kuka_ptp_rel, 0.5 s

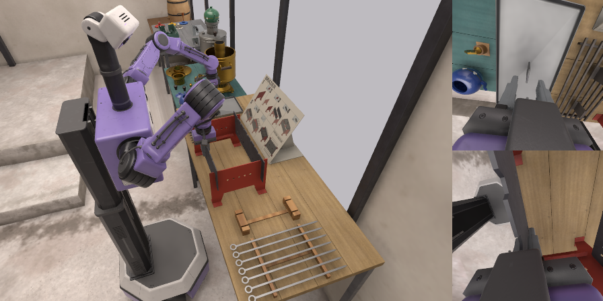R joints 134 2 54 119 -42 -53 12, 326 21 150, 0 1 -100, 100 0 0, 7. L joints 131 49 2 74 -23 -63 2, 503 551 103, 0 0 -100, -2 -100 0, 40. Torso joints 736. Base. Camera 163 -889 991, 20 71 -67, 95 -30 -3

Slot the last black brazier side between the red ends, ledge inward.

R: PTP_REL {A1 -1.52, A2 -0.84, A3 -0.83, A4 -0.18, A5 -2.37, A6 1.33, A7 0.94}
R: GRIP(0.4)
L: PTP_REL {A1 -0.36, A2 -0.04, A3 0.17, A4 -0.19, A5 0.04, A6 0.08, A7 -0.06}
SET_torso({t1 1.1})
